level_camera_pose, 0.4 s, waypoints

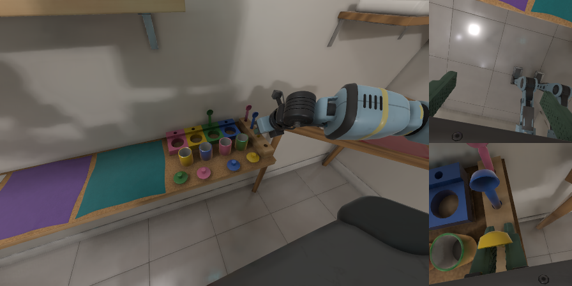R 177 374 431, -20 81 55, 94 1 33, 12. L -400 200 -11, 0 100 0, 94 0 35, 110. Base. Head -20 46. Camera 439, 0 72 70, 100 0 0
R544593358480581555594501533012 L400550247500600500594500535110 B500500500 E500500

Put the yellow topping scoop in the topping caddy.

R544593358480581555594501533007
